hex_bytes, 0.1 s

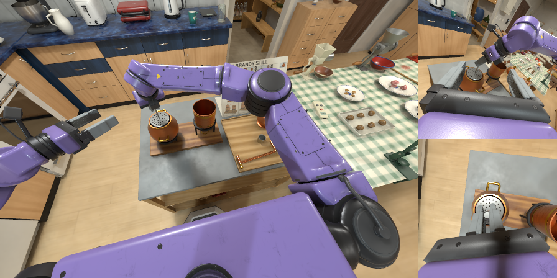R -234 427 435, -22 90 37, 85 0 52, 15. L -318 319 278, 52 19 84, 85 -24 -47, 94. Base. Camera 1448, 0 84 54, 100 0 0

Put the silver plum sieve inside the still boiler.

7A77F58C7800800800FFF800800800800800800000800800800
